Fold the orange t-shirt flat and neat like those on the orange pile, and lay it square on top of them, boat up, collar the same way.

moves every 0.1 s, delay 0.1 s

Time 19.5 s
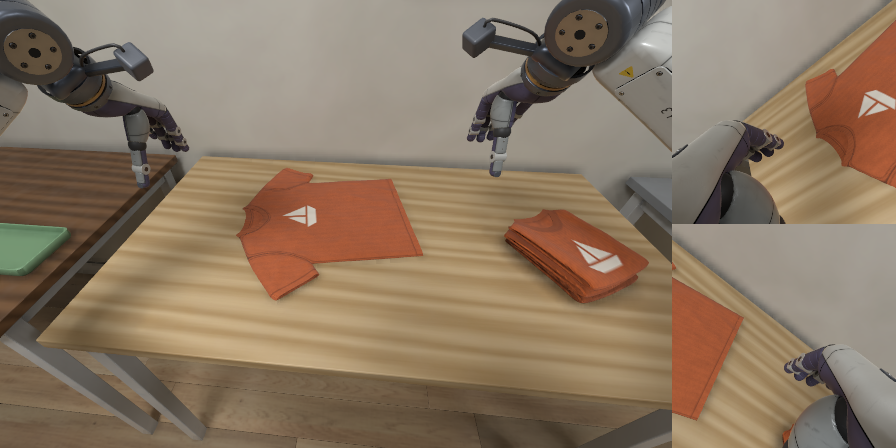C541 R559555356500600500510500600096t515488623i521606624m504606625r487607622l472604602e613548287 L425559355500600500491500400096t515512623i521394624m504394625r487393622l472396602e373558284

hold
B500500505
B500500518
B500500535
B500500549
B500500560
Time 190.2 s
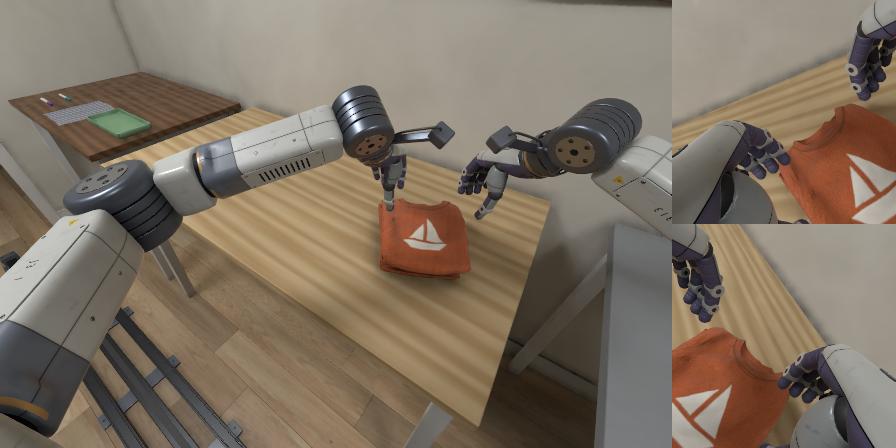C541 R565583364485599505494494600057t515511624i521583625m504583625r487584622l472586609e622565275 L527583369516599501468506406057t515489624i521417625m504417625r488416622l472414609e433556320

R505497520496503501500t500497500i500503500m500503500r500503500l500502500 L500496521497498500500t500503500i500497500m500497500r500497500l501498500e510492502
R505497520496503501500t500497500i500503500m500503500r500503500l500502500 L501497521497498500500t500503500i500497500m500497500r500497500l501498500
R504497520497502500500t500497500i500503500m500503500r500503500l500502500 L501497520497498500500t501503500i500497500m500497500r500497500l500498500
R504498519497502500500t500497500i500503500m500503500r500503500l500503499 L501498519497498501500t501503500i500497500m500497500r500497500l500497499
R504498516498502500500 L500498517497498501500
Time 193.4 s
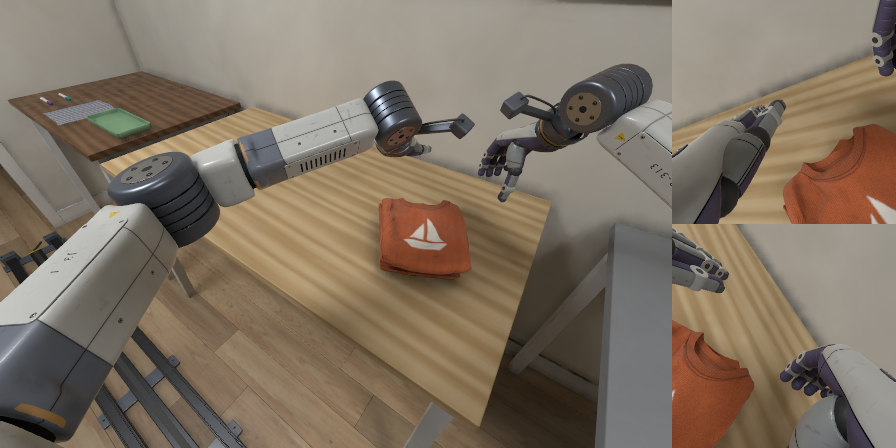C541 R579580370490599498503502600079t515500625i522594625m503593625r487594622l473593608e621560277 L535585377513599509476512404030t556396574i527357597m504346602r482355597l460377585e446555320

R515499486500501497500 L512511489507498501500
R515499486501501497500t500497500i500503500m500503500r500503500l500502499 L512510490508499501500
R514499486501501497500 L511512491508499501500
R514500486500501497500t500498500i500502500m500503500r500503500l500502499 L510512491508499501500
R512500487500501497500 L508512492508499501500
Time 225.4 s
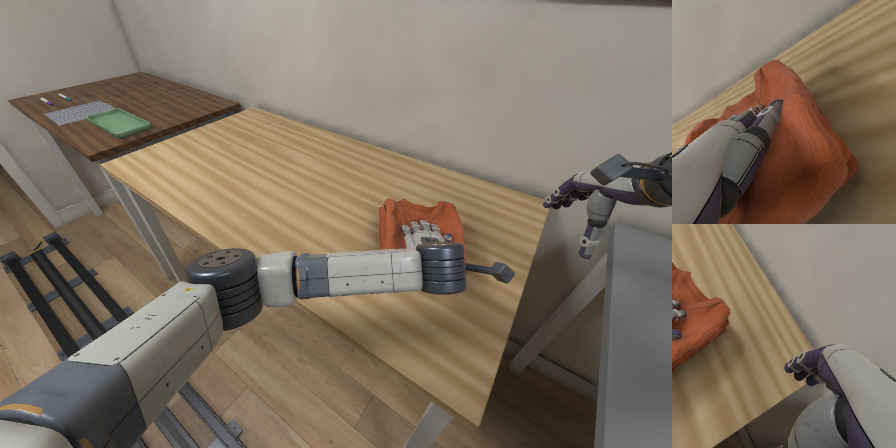C541 R598582341501600507506493600096t515488623i521606624m504606625r487607622l472604602e637559245 L548625354504597523483523404030t556396574i527356596m504347601r482355597l460377585e457587312

Li500501501m500501502
hold
Li500501501
Ll499501501
Li500501501
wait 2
Ll500500501
L500501502e499496502
L500501504e499492503
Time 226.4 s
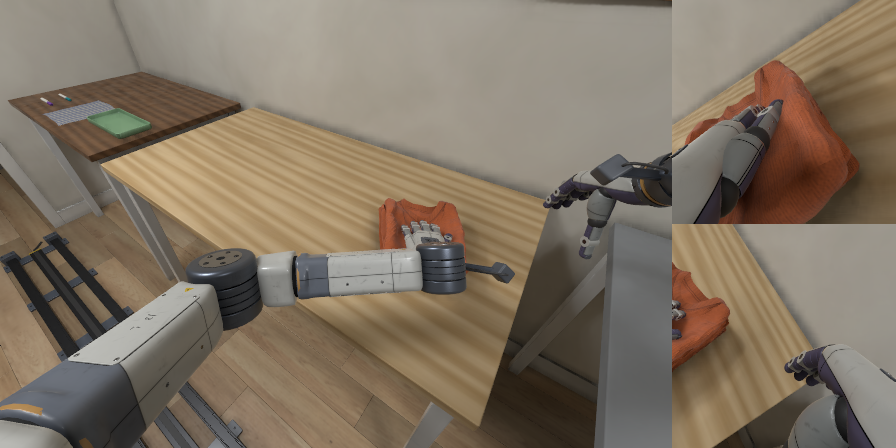C541 R598582341501600507506493600096t515488623i521606624m504606625r487607622l472604602e637559245 L548624354504597523483524404030t556396574i527357597m504347602r482355597l459377585e457587312

L500501504l501500499e500490504
L501501504l501499498e500492503
L500501504l501500499e500496502
L500501504
L500501505
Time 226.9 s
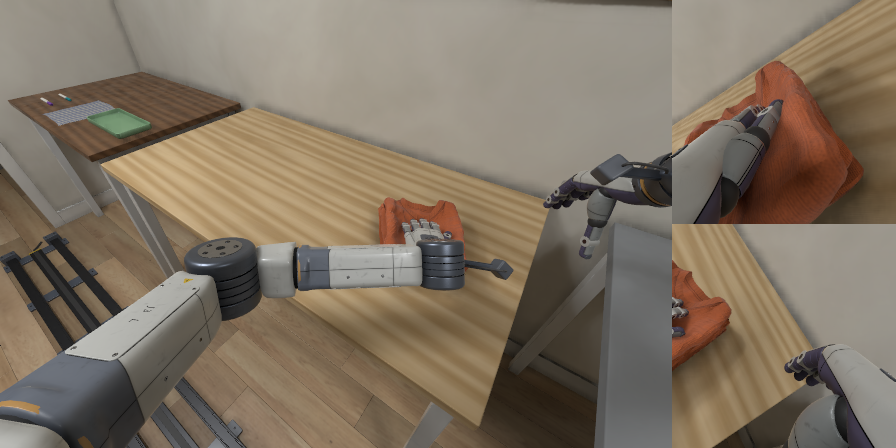C541 R598582341501600507506493600096t515488623i521606624m504606625r487607622l472604602e637559245 L548624356504597523483524404029t556396574i527357597m504347602r482355598l461377585e457583314

L501501505m500501500
L501501504l499500501
L501501504
Lm500499500
Lm500500501
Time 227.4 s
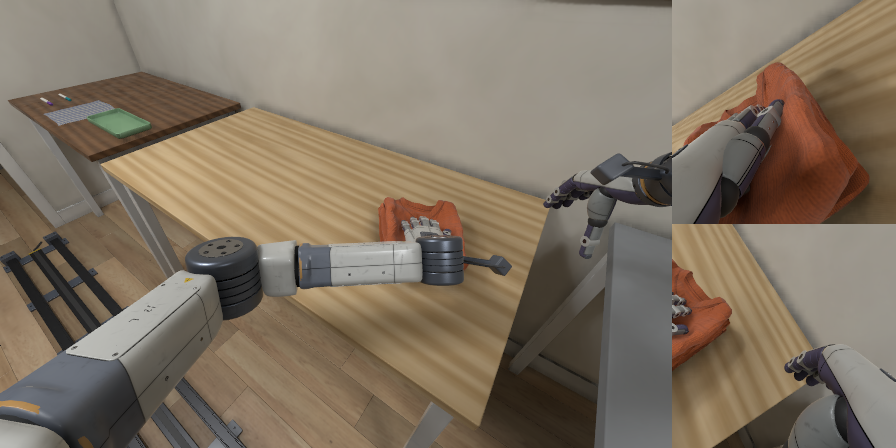C541 R598582341501600507506493600096t515488623i521606624m504606625r487607622l472604602e637559245 L548624358504597523483524404029t556396574i527357597m504347602r482355598l460377585e458583314

Lm500500501l500500499
Li500500501l500499499
Ll500500499
Li500500501
hold
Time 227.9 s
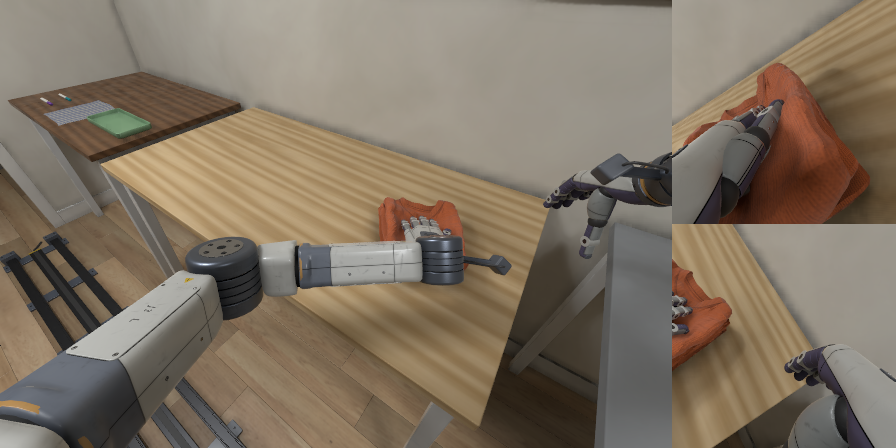C541 R598582341501600507506493600096t515488623i521606624m504606625r487607622l472604602e637559245 L548624358504597523483524404030t556396574i527356597m504346602r482355598l460377585e458583314

Li500501500
Li500500499
Ll500500501
Li500500499m500501500
L500501501i500500498
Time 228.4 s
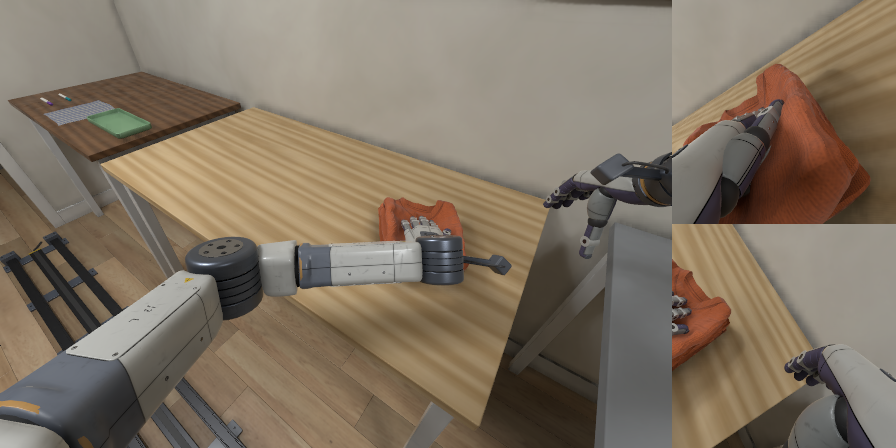C541 R598582341501600507506493600096t515488623i521606624m504606625r487607622l472604602e637559245 L548624358504597523483524404029t556396574i527358599m504346602r482355598l460377584e458583314

L500502503i500499498
L500502504i500499497
L501502504i501495492
L501502504i500498495
L501502505i501495490
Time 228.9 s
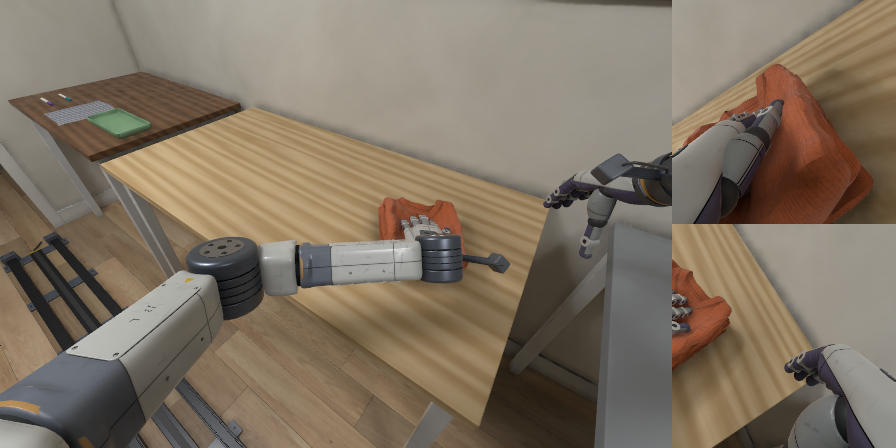C541 R598582341501600507506493600096t515488623i521606624m504606625r487607622l472604602e637559245 L548625360504597523483524404030t556396574i527356597m504347602r482355598l460377585e458583314

L501502505i501496491
L500502504m500500501l500500499
L500502504i500496496
L500502505i499503507l500501499
L501502505
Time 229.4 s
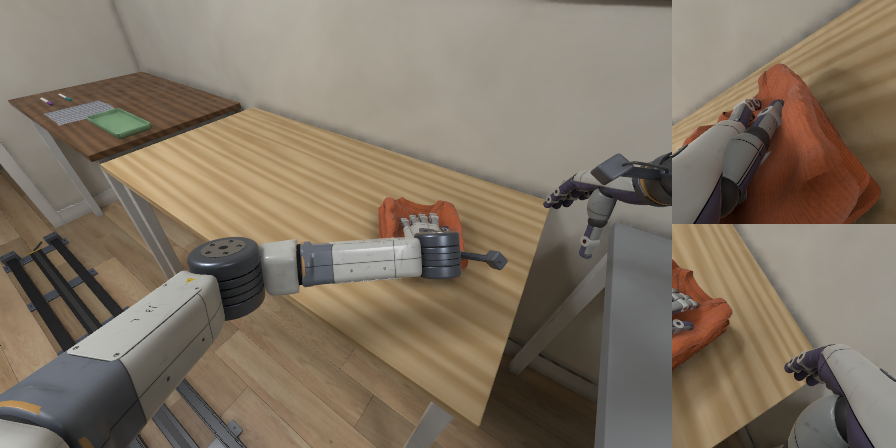C541 R598582341501600507506493600096t515488623i521606624m504606625r487607622l472604602e637559245 L548625362504597523483524404033t556396574i528351587m504346601r482355598l460377585e459583314

L501501504i499505508
L501501503i500503504l501502502
Li500503503m500501501r500501500
Li500502503l501501503
hold
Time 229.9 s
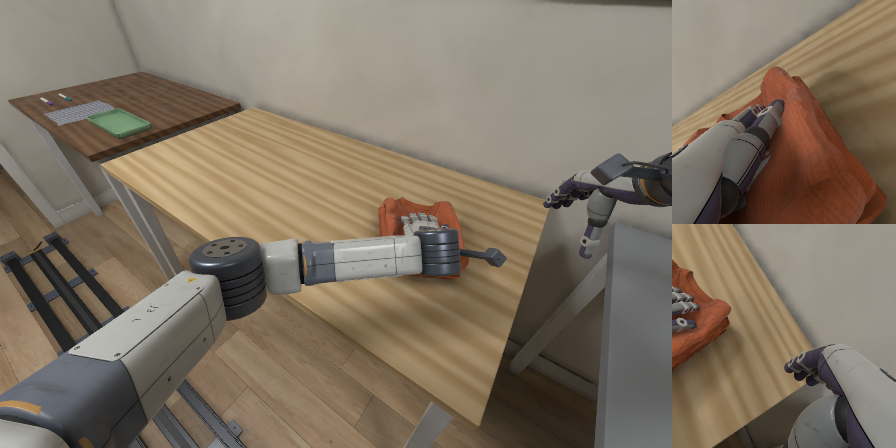C541 R598582341501600507506493600096t515488623i521606624m504606625r487607622l472604602e637559245 L549625363504597523483524404030t556396574i527356596m504347603r482356597l461379586e459583314

Lm500500499l500500502
Li499502502l499499499
hold
Li499501500l499499498
Li500501500
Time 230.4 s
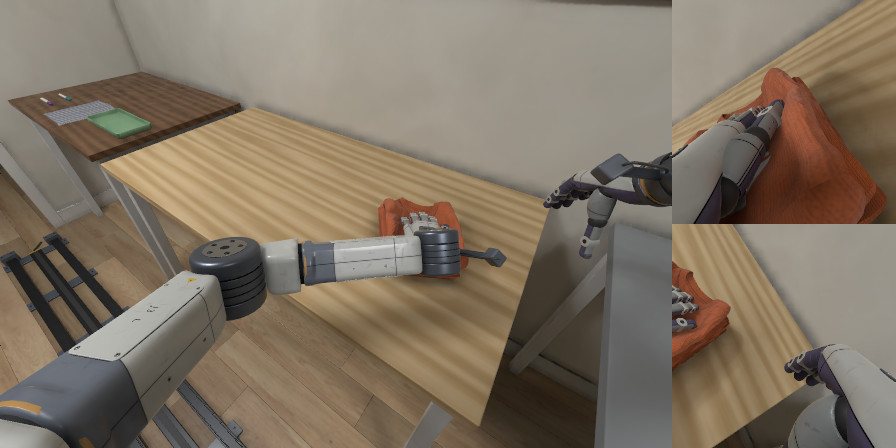C541 R598582341501600507506493600096t515488623i521606624m504606625r487607622l472604602e637559245 L549625363504597523483524404029t556396574i527357597m504347602r482356597l460378586e459583314

Ll499499499
hold
Lr500500501
hold
hold
hold
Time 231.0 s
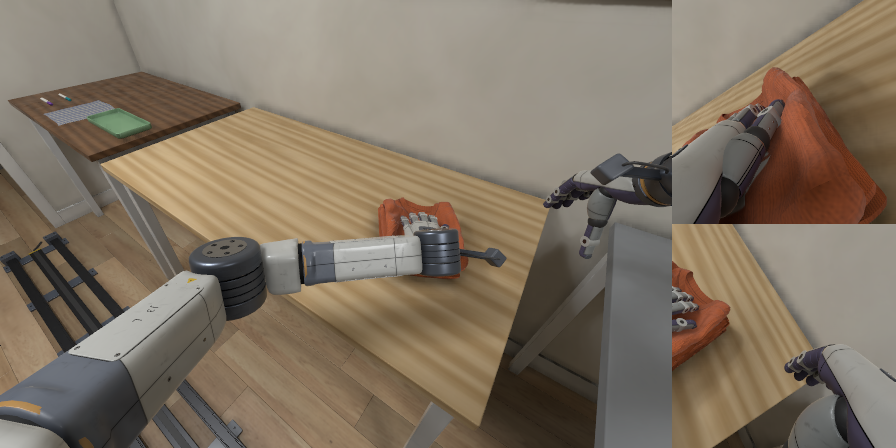C541 R598582341501600507506493600096t515488623i521606624m504606625r487607622l472604602e637559245 L549626363504597523483524404029t556396574i527357596m504347601r482355597l460377584e459583314

L500500501l500501501
L500499501
L500497500i500501502
L500495500
L500492500499501500500
L500490500
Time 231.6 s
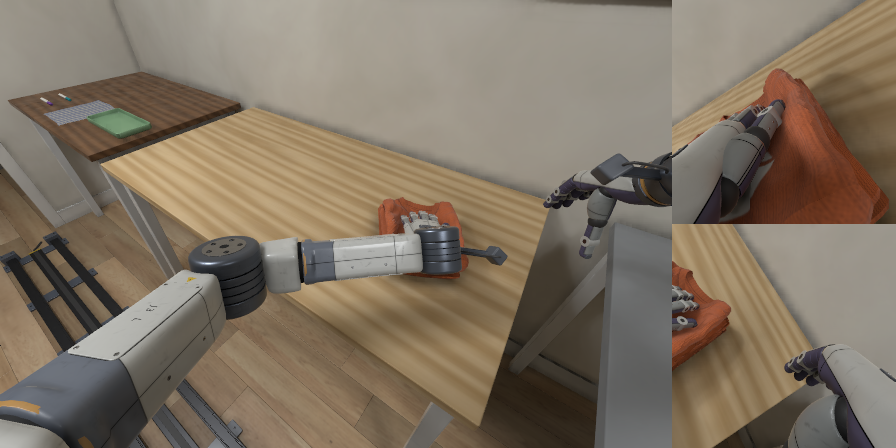C541 R598582341501600507506493600096t515488623i521606624m504606625r487607622l472604602e637559245 L549624363504597523483523404029t556396574i527357598m504347602r482355598l460377585e459582314

L500488500e499488504
L500486500i500499499e499484505
L500484499e498481506
L499483496e498484505
L498479491501500500500
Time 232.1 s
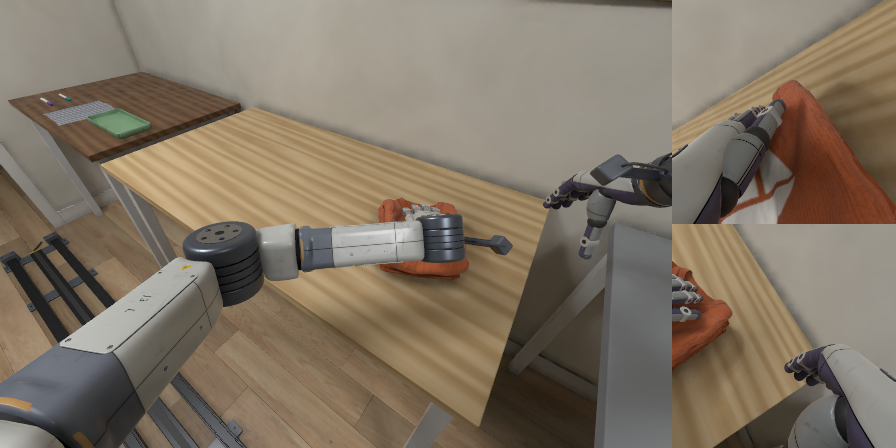C541 R598582341501600506506493600096t515488623i521606624m504606625r487607622l472604602e637558245 L549616363505597522482523404029t556396574i527357597m504347602r482355598l460377585e458574316

L497477485
L496479481
L496483478
L496488474
L495492470e497498501
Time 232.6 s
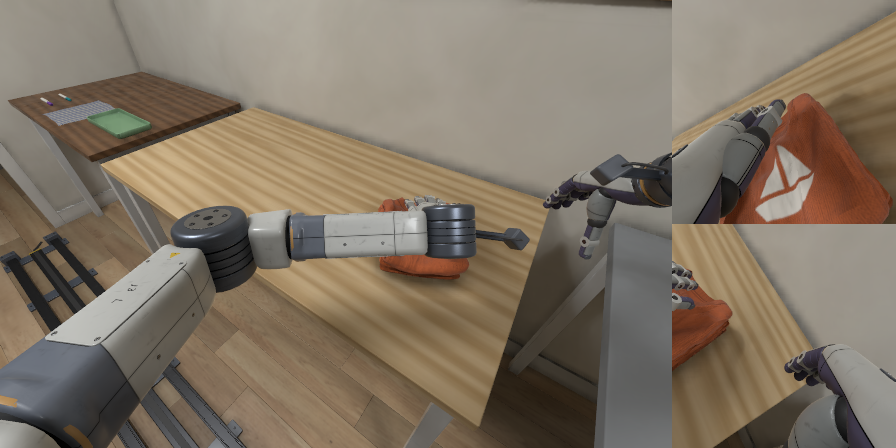C541 R598582341500600507506493600096t515488623i521606624m504606625r487607622l472604602e637559245 L547606353505597523482524405029t556396574i527357597m504347602r482355598l460377585e456572317

L494495465499499500500e498498501
L493496460
L493497458
L493498457
L494499458500499501500e508498499
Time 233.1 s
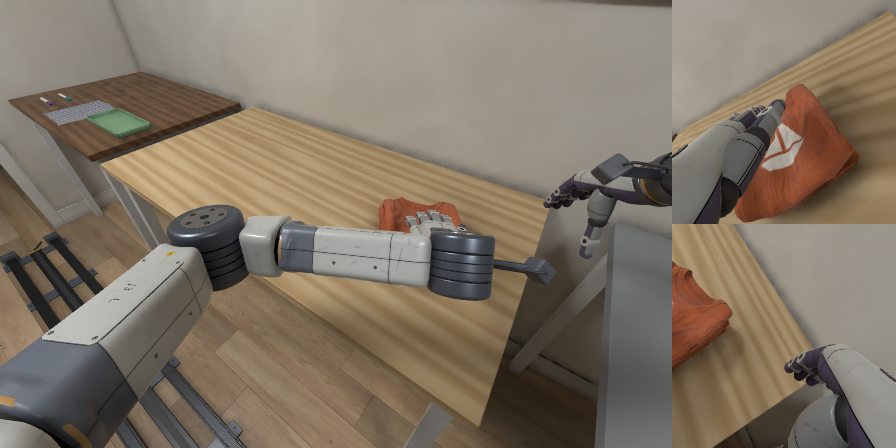C541 R598582341500600506506493600096t515488623i521606624m504606625r487607622l472604602e637558245 L543603333505597523483524404029t556396574i527357597m504347602r482355598l460377585e456573317

L494500461e510486501
L495503464e510480502
L495507465499499500500e511488500
L495510468e512501497
L495511472e511508496
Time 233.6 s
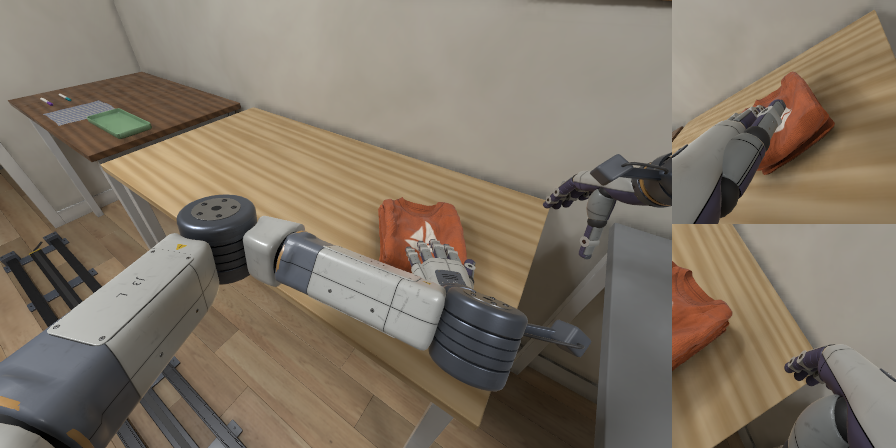C541 R598582341500600507506493600096t515488623i521606624m504606625r487607622l472604602e637559245 L540605313505597523485524404029t556396574i527357597m504347602r482355598l460377585e461568317

L496511477e510507496
L497509482e509505496
L498507486e508500497
L498505490500499501500e505497500
L499503495e504497500
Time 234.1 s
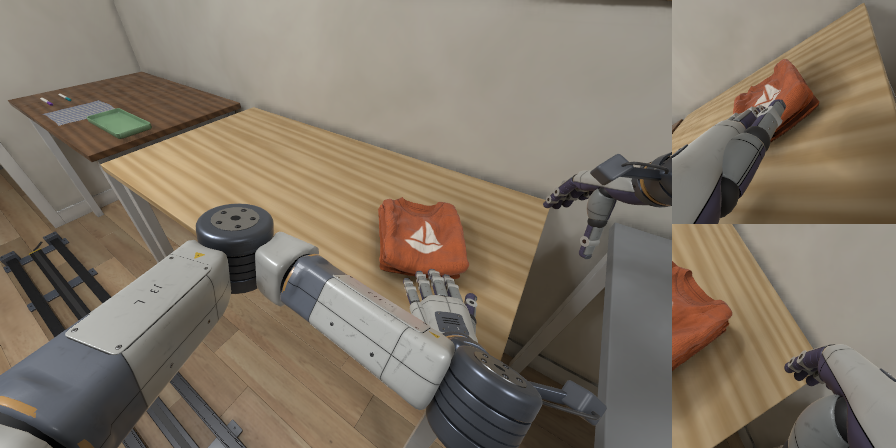C541 R598582341500600507506493600096t515488623i521606624m504606625r487607622l472604602e637559245 L538610303504597523485524404029t556396574i527357597m504347602r482355598l460377585e465570316

Le502498500
hold
hold
L500500500500502500500
L500500501500505499500
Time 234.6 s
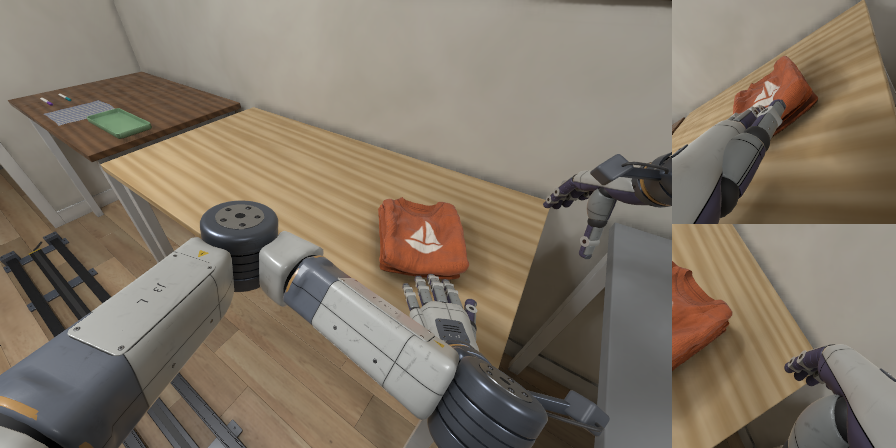C541 R598582341501600507506493600096t515488623i521606624m504606625r487607622l472604602e637559245 L538610302504597523485523404029t556396574i527357597m504347602r482355598l460377585e466569316

L500501501501508499500
L500501501501510499500e486503503
L500502502501513499500e481510502
L500503502502515499500
L500503502502516498500
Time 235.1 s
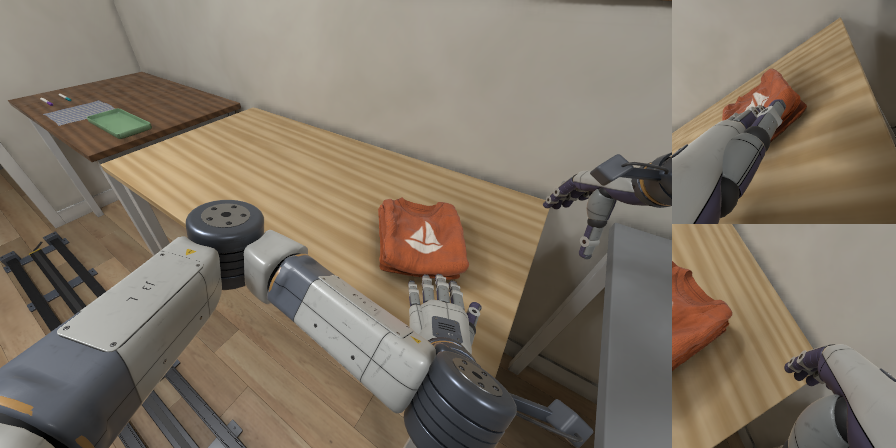C541 R598582341500600507506493600096t515488623i521606624m504606625r487607622l472604602e637559245 L538611302509597524468525409029t556396574i527357597m504347602r482355598l460377585e457570318

L501503502502517498500
L501504503502517499500
L501504504502516499500
L500504504502516498500e474491503
L500504504502517498500
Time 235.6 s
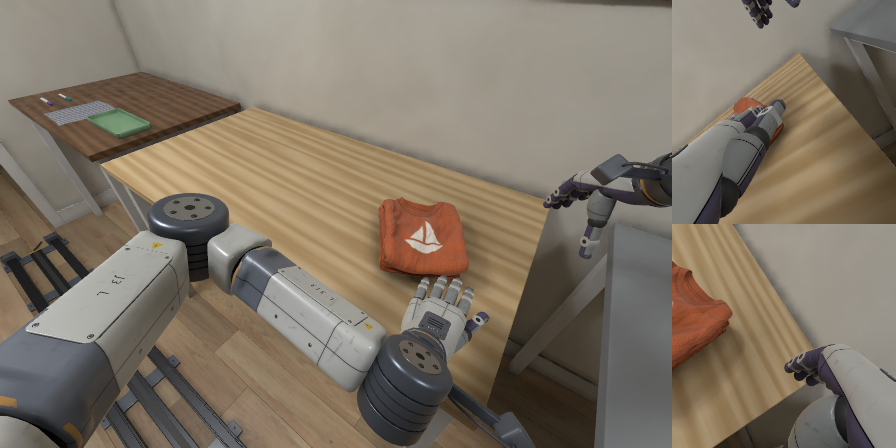C541 R598582341500600507506493600096t515488623i521606624m504606625r487607622l472604602e637559245 L539613304519595523442530424029t556396574i527357597m504347602r482355598l460377585e444567319

L501505504502517498500
L501505505501516498500
L501505505501516498500
L501506505501516498500
L501507506501516497500e479495498
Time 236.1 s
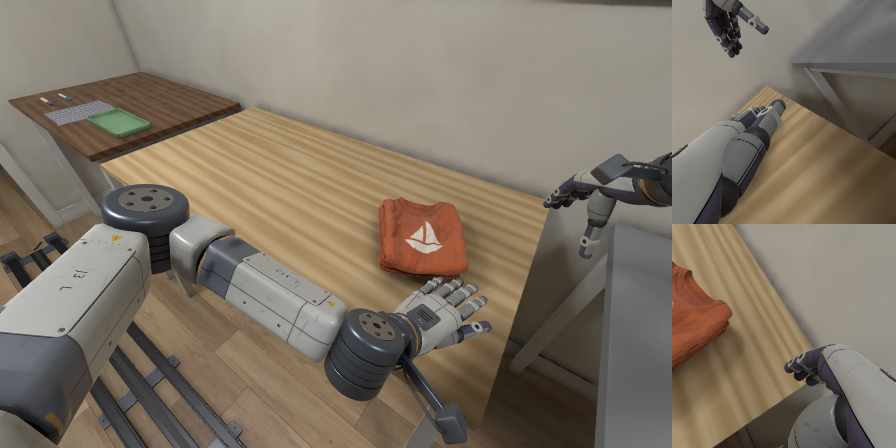C541 R598582341500600507506493600096t515488623i521606624m504606625r487607622l472604602e637559245 L540616306528594519423534446029t556396574i527357597m504347602r482355598l460377585e431564319

L501507507501516496500
L500508508501515496500
L500508509501515496500
L500509509500516496500
L500509509500516496500
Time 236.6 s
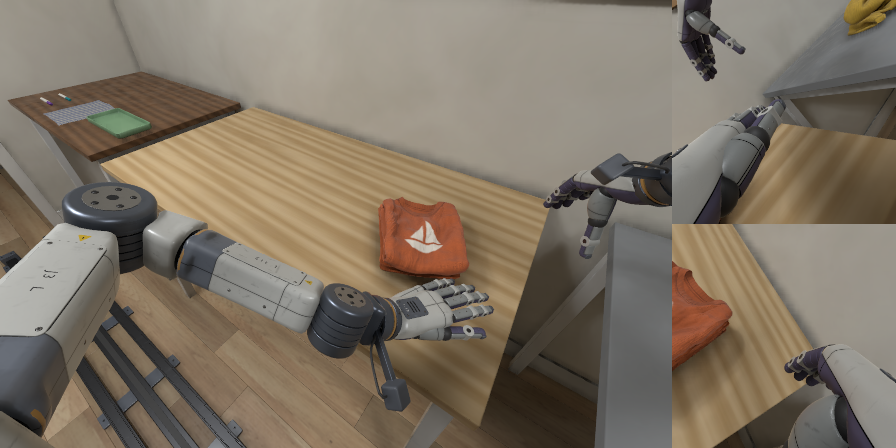C541 R598582341500600507506493600096t515488623i521606624m504606625r487607622l472604602e637558245 L541620310539592511413540472029t556396574i527357597m504347602r482355598l460377585e423563318

L500509509501515497500
L500510510501515497500
L501509510500515496500
L501509509500515496500
L501509508500512497500
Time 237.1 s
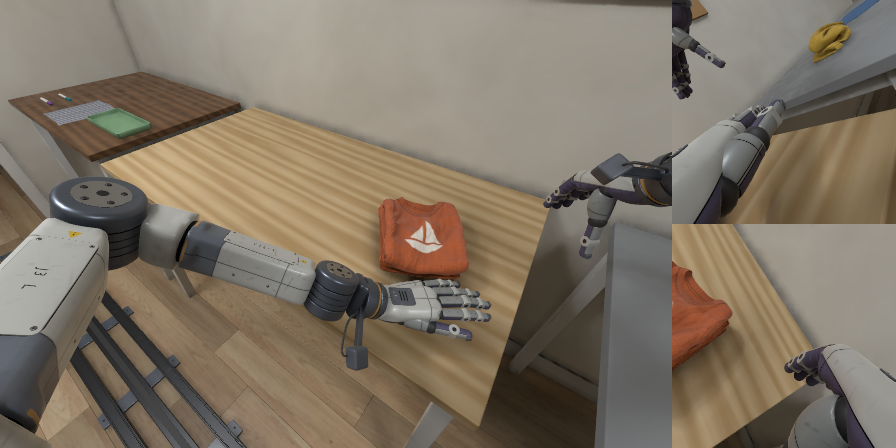C541 R598582341501600507506493600096t515488623i521606624m504606625r487607622l472604602e637558245 L541625315546589500411546498029t556396574i527357597m504347602r482355598l460377585e423561318

L501509508500508498500
L502510508500506499500
L502510509500506499500
L502509508500506499500
L501508508500506499500e508505501
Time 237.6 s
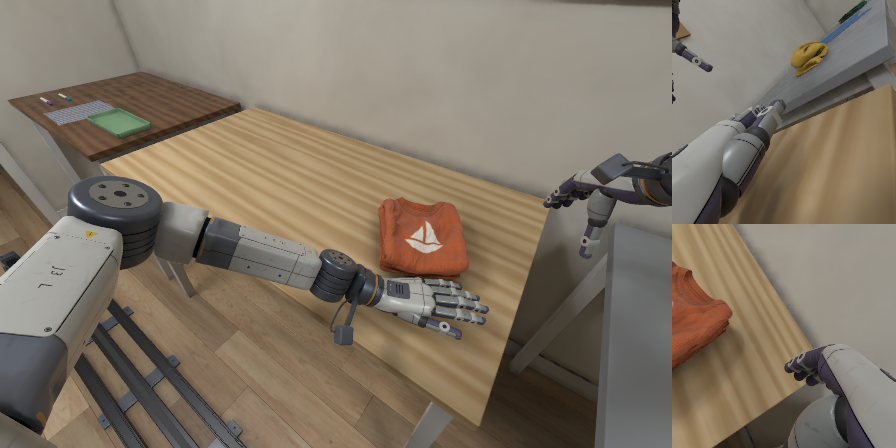C541 R598582341501600507506493600096t515488623i521606624m504606625r487607622l472604602e637558245 L542630319549587493414549511029t556396574i527357597m504347602r482355598l460377585e427562319

L501505508500505499500e505506500
L501502508500504499500
L501501508
L501500508
L501500508
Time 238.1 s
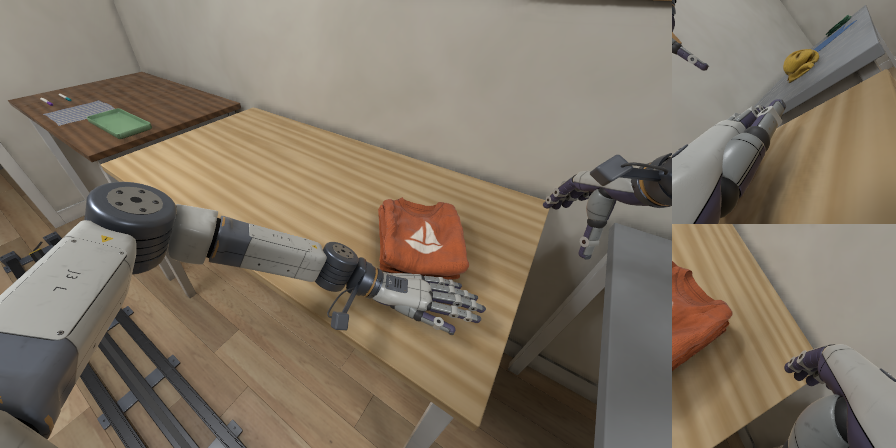C541 R598582341501600507506493600096t515488623i521606624m504606625r487607622l472604602e637559245 L543632323549586490415550517029t556396574i527357597m504347602r482355598l460377585e430564319

L501500507
L501500507
L501500506
L501500506
L501500506
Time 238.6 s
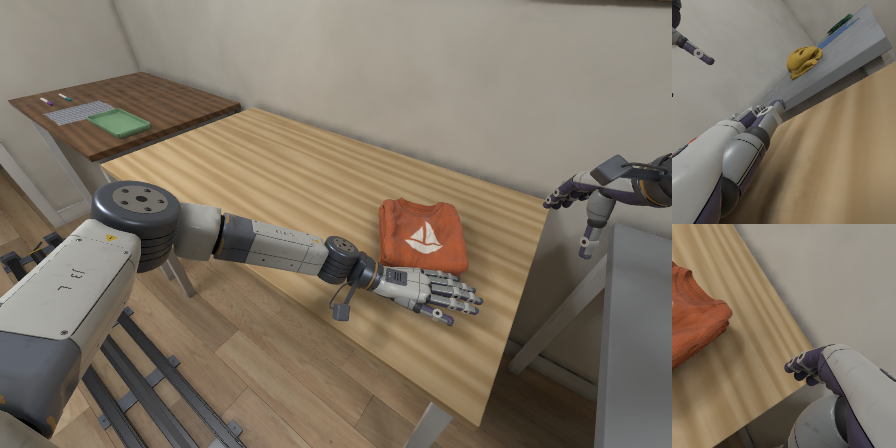C541 R598582341501600507506493600096t515488623i521606624m504606625r487607622l472604602e637559245 L543632327549586490415550517029t556396574i527357597m504347602r482355598l460377585e431564319

L501500506
L501500506
L501500506
L501500505
L500500504
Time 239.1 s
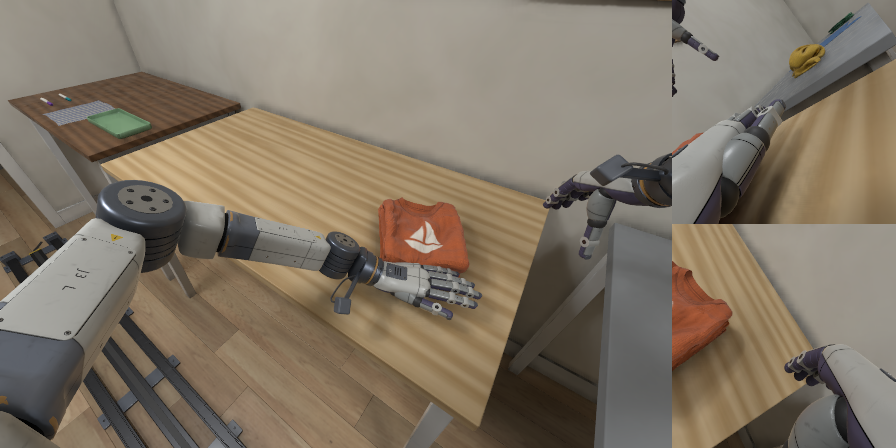C541 R598582341501600507506493600096t515488623i521606624m504606625r487607622l472604602e637559245 L544632330549586490415550517029t556396574i527357597m504347602r482355598l460377585e433564319

L500500503
L501500503
Ll501500500
hold
hold
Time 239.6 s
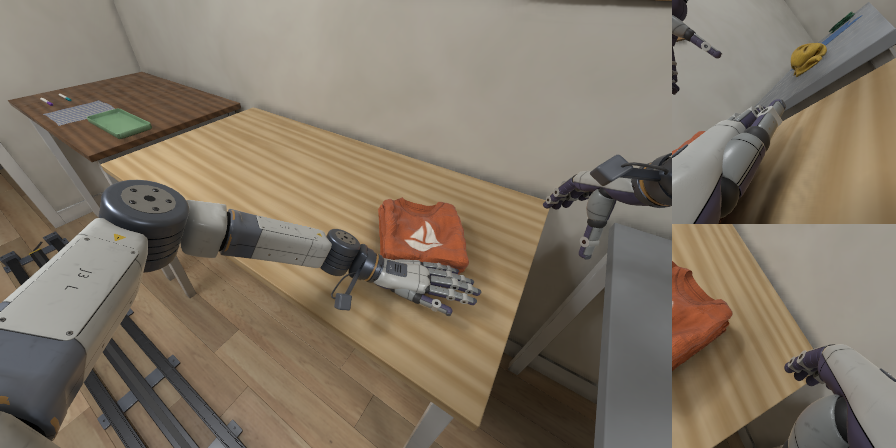C541 R598582341501600507506493600096t515488623i521606624m504606625r487607622l472604602e637559245 L544632331549586490415550517029t556396574i527357597m504347602r482355598l461377585e433564319

Ll500500499
hold
Ll499500500
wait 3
L500500501
L500500503
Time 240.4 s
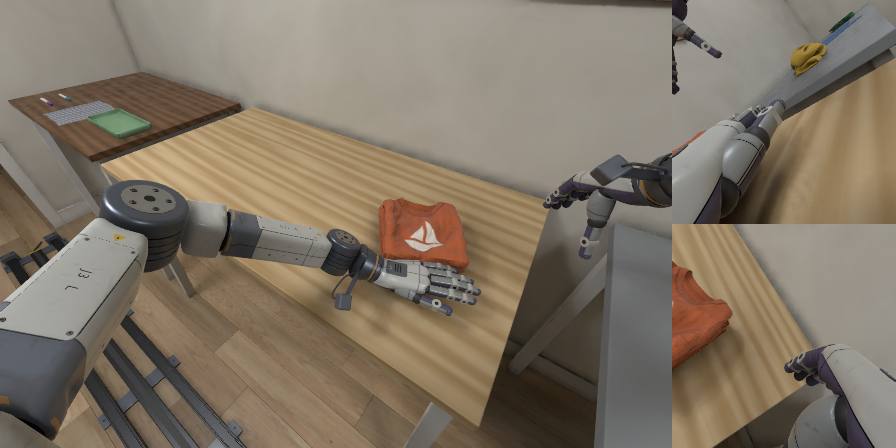C541 R598582341501600507506493600096t515488623i521606624m504606625r487607622l472604602e637559245 L544632332549586490415550517029t556396574i527357597m504347602r482355598l460377585e433564319

L500500504
L501500504
L501500504
L501500505
L500501505
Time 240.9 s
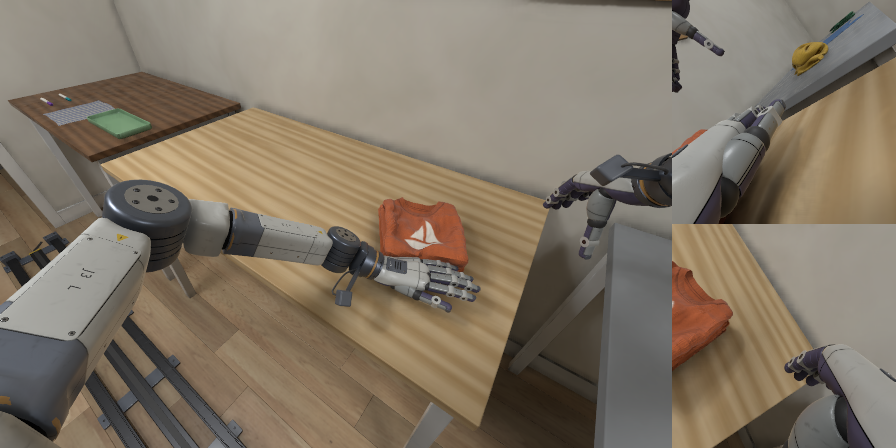C541 R598582341501600507506493600096t515488623i521606624m504606625r487607622l472604602e637559245 L544632333549586490415550517029t556396574i527357597m504347602r482355598l460377585e434564320

L500501505
hold
L501500502
hold
hold
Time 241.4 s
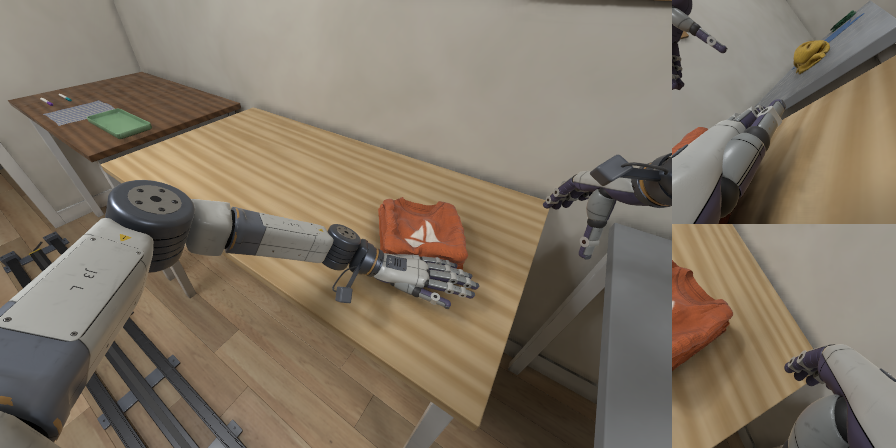C541 R598582341501600507506493600096t515488623i521606624m504606625r487607622l472604602e637559245 L544632335549586490415550517029t556396574i527357597m504347602r482355598l460377585e435564320

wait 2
L500500499
L500500498499501500500
L500500497
L501500496l500499500
L501500494
L500500492
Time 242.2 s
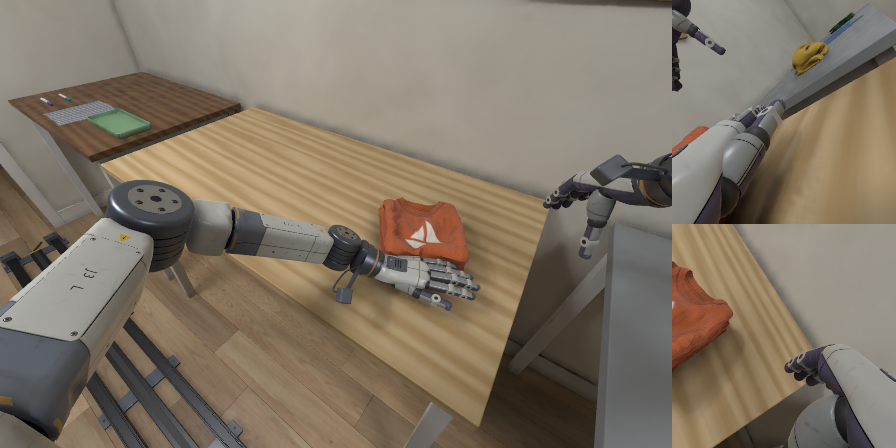C541 R598582341501600507506493600096t515488623i521606624m504606625r487607622l472604602e637559245 L545632334549586489415550518029t556396574i527357597m504347602r482355598l460377585e435564320

L499500491
L498500490
L497500489
L497500489
L497500489
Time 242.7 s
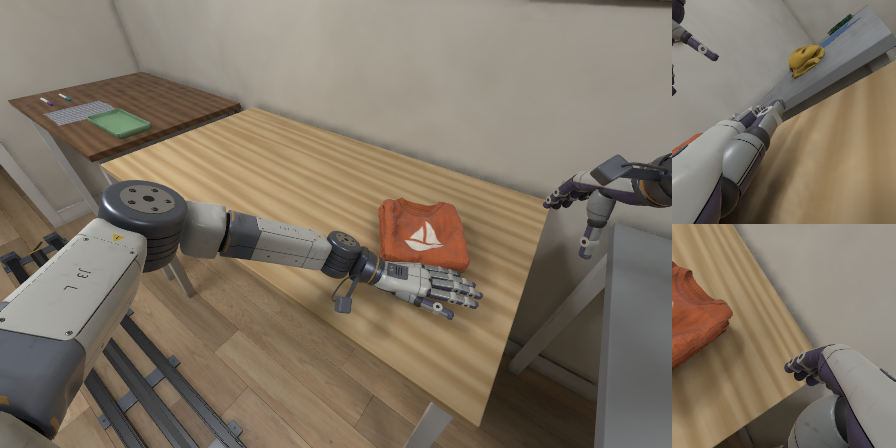C541 R598582341500600507506493600096t515488623i521606624m504606625r487607622l472604602e637559245 L544632328549586489415550518029t556396574i527357597m504347602r482355598l460377585e432564319

L496499488500500501500
L496498487500498502500
L496496486500495502500
L494493484500494502500
L493489482500493502500
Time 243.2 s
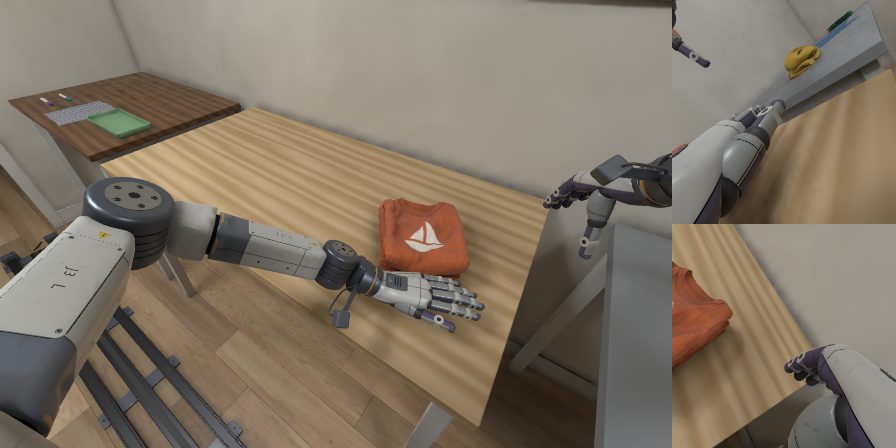C541 R598582341500600507506493600096t515488623i521606624m504606625r487607622l472604602e637559245 L541631321547588491413548514029t556396574i527357597m504347602r482355598l460377585e427561319

L492487481501493503500
L491485481501493503500
L490484482500492503500
L489484482499490504500
L487482483499487505500
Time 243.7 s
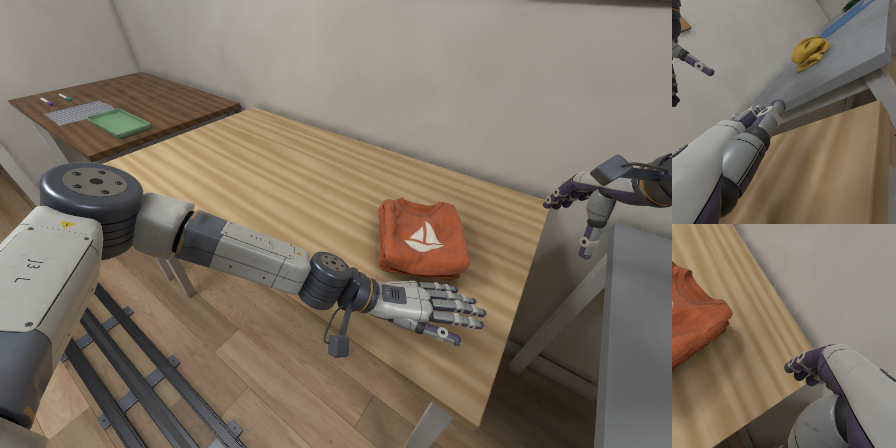C541 R598582341500600507506493600096t515488623i521606624m504606625r487607622l472604602e637559245 L536623312543590499410543501029t556396574i527357597m504347602r482355598l460377585e420554317

L486480484499485505500
L484478485499484505500
L483477486499484506500
L484479488499485505500
L487481491500488504500
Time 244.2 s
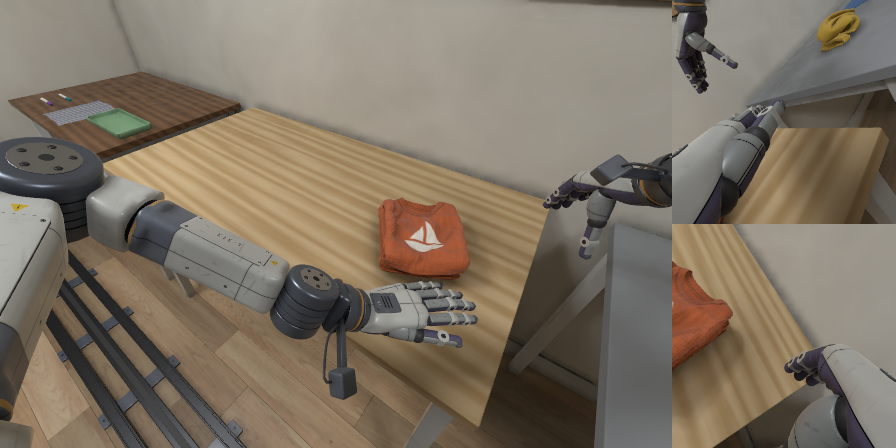C541 R598582341500600507506493600096t515488623i521606624m504606625r487607622l472604602e637559245 L528612304534594508410535474029t556396574i527357597m504347602r482355598l460377585e415544315

L489485493500491504500
L492490495500494503500
L496495497500497501500
L499498500
hold
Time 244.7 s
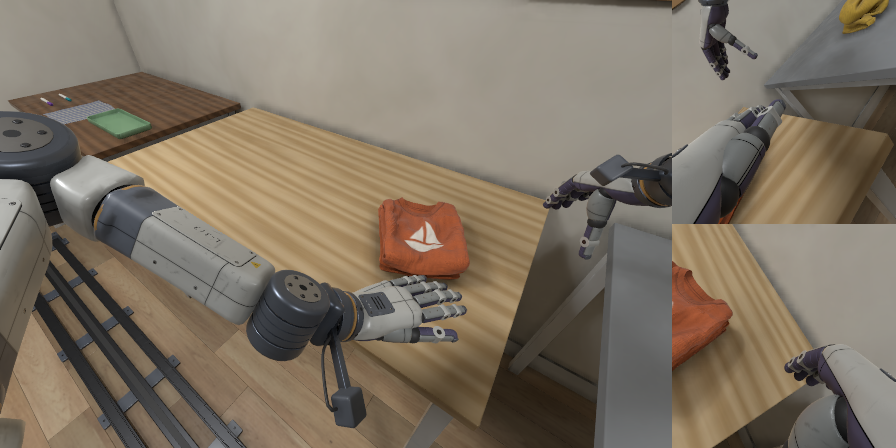C541 R598582341500600507506493600096t515488623i521606624m504606625r487607622l472604602e637559245 L523606301528595512412531463029t556396574i527357597m504347602r482355598l460377585e414540315

hold
L502500503
L504500507500501500500
L506500512499502499500
L507500516499503498500e500495499
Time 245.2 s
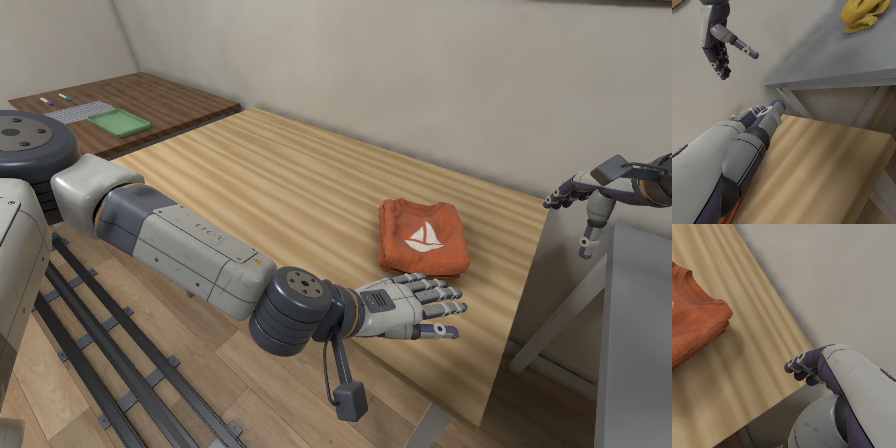C541 R598582341501600507506493600096t515488623i521606624m504606625r487607622l472604602e637559245 L524606303529595511412531464029t556396574i527357597m504347602r482355598l460377585e415539315

L509499521500504498500
L510499523500504498500
L511500525499504498500
L511500526500504497500
L511499527500504497500
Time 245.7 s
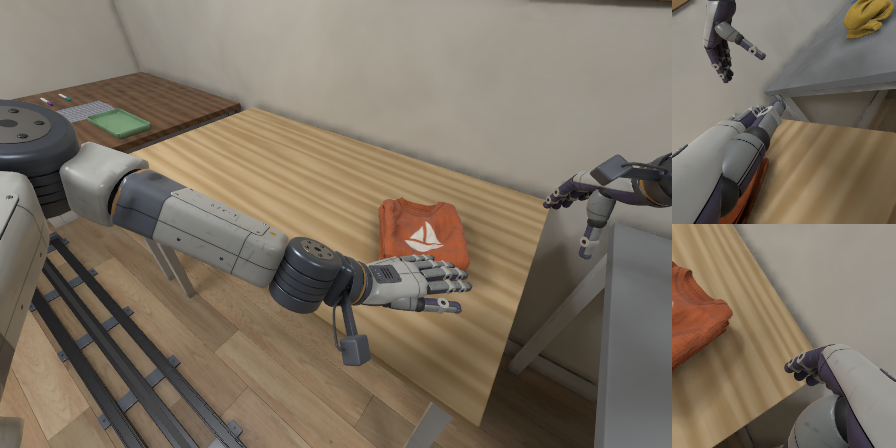C541 R598582341501600507506493600096t515488623i521606624m504606625r487607622l472604602e637559245 L530606315533594508411534470029t556396574i527357597m504347602r482355598l460377585e417536315

L510500526499504498500
L511500527499504498500
L512501528500504497500
L512502531500504497500
L511503533499504497500
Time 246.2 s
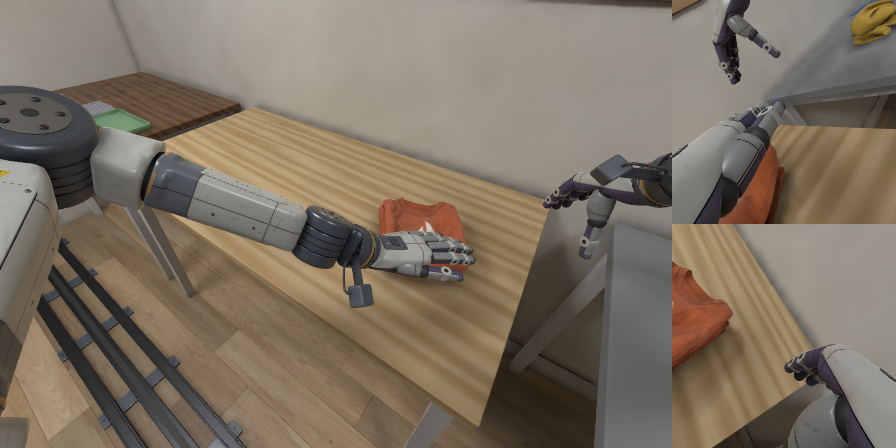C541 R598582341501600507506493600096t515488623i521606624m504606625r487607622l472604602e637559245 L536606330538592504410538477029t556396574i527357597m504347602r482355598l460377585e424534316

L512504535499505497500
L512506535499505497500
L512508535499504497500
L511510534499504497500
L510510532500504497500e522519505
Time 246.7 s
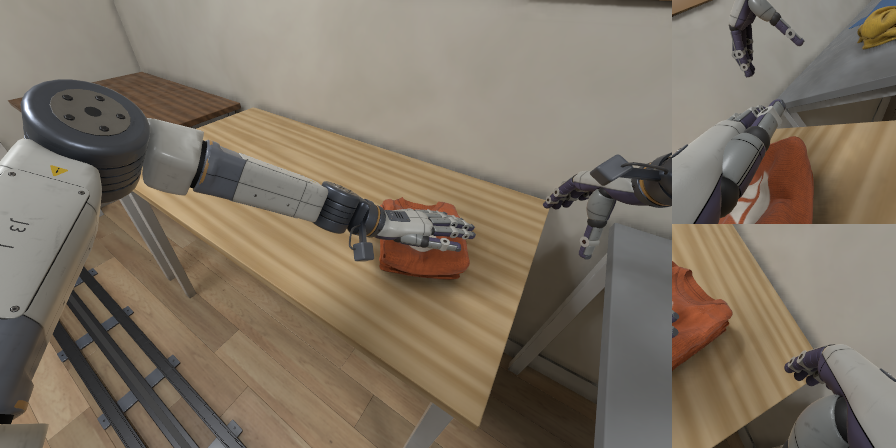C541 R598582341501600507506493600096t515488623i521606624m504606625r487607622l472604602e637559245 L542608346542591499411542483029t556396574i527357597m504347602r482355598l460377585e435534318

L509510529500504497500e518525505
L507510526499504498500e515527504
L505511523499503498500e514527503
L504513520500502498500e513528502
L504515518500502499500e513527500
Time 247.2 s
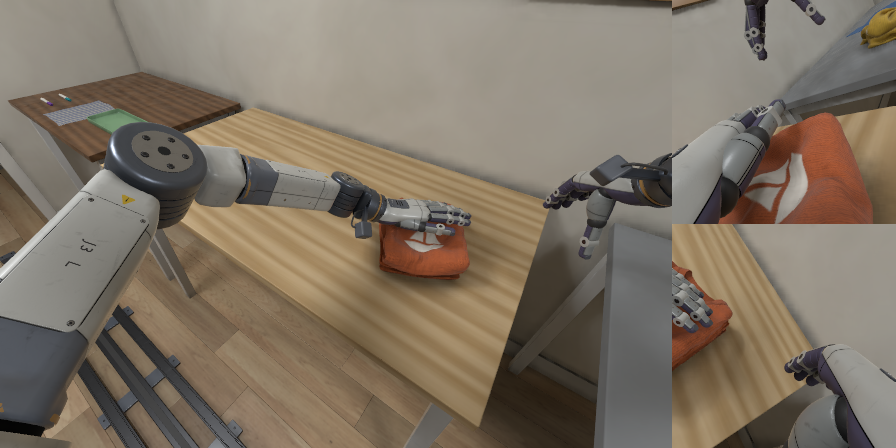C541 R598582341501600507506493600096t515488623i521606624m504606625r487607622l472604602e637559245 L546614361546589494411545489029t556396574i527357597m504347602r482355598l460377585e445547320

L502515515499502499500e513526499
L501514511e509525499
L501513506500501500500e506520498
L500512503e506510498
L500512501e505509499
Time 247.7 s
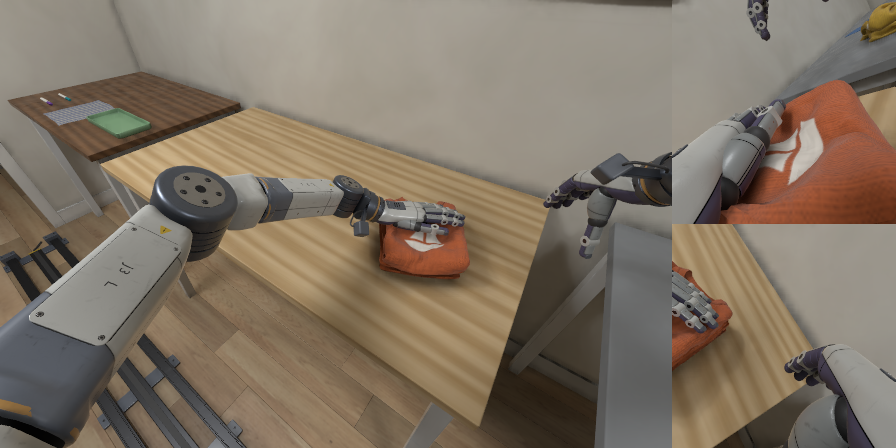C541 R598582341501600507506493600096t515488623i521606624m504606625r487607622l472604602e637559245 L547621368547588492412546492029t556396574i527357597m504347602r482355598l460377585e451560320

L501511501e505509499
L501509501
L500508501
L499507500
L500505500
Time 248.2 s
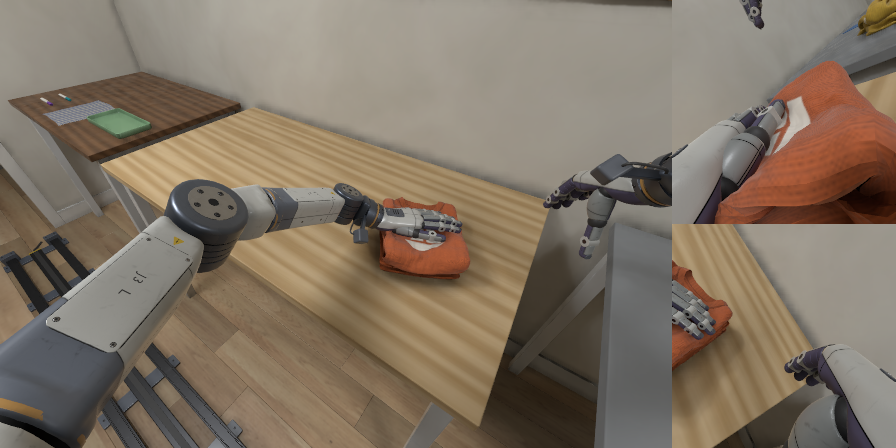C541 R598582341501600507506493600096t515488623i521606624m504606625r487607622l472604602e637559245 L548627369547588492412546492029t556396574i527357597m504347602r482355598l460377585e453564319

hold
hold
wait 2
Ll499501500
hold
Lt499500500
